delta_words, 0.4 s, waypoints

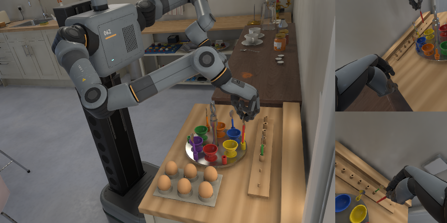R 178 459 713, 4 100 -2, 94 -4 -34, 0, tips 17 38 123, 24 50 124, 6 52 125, -14 42 57. L 150 493 1094, 0 100 -1, -81 0 58, 23, tips 17 -27 123, 25 -66 125, 6 -66 124, -13 -41 67. Base. Camera 655, -7 50 86, 99 14 0

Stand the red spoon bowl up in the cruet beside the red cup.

R left 65 down 15 near 2 tipaway 0t501511496i499493497m500494497r500500500 L right 0 open 1t500500500i500500500m500500500r500500499 B500500500
